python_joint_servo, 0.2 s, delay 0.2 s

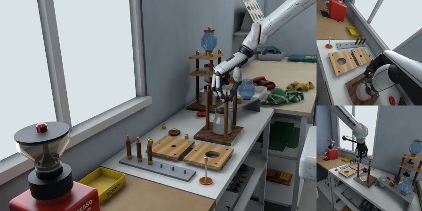R joints 29 1 124 32 55 -106, 513 -106 210, -1 0 -100, 84 54 -1, 6, tips 21 53 176, 34 81 178, 8 80 177, -14 57 87, -30 57 78. Torso joints 531. Base. Camera 121 1099 593, 50 -81 -31, -86 -51 -5
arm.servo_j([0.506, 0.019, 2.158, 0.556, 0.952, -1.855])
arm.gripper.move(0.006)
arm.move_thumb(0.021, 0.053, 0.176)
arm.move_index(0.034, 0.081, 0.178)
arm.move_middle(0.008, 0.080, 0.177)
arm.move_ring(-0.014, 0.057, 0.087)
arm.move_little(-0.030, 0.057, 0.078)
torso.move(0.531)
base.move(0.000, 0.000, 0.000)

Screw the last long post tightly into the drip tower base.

arm.servo_j([0.400, -0.138, 2.324, 0.542, 0.527, -1.158])
arm.gripper.move(0.000)
arm.move_thumb(0.023, 0.067, 0.171)
arm.move_index(0.032, 0.074, 0.175)
arm.move_middle(0.008, 0.074, 0.175)
arm.move_ring(-0.014, 0.059, 0.081)
arm.move_little(-0.030, 0.058, 0.074)
